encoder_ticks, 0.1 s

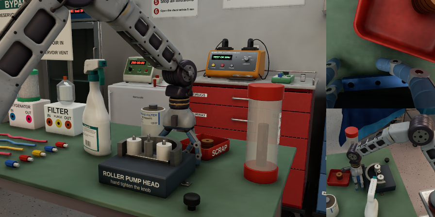R joints 25 32 98 0 50 59, 797 -245 16, 0 -1 -100, 11 -99 1, 53, tips 18 -69 146, 18 1 142, -18 60 147, -18 -69 146. Torso joints 416. Base. Camera -42 -624 352, 87 45 -20, 46 -89 0
2334,2407,3162,2043,2620,2718,53,18,-69,146,18,1,142,-18,60,147,-18,-69,146,416,0,0,2048

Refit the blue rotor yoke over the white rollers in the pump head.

2335,2400,3157,2044,2633,2717,53,18,-68,147,18,1,142,-18,53,148,-18,-64,147,416,0,0,2048
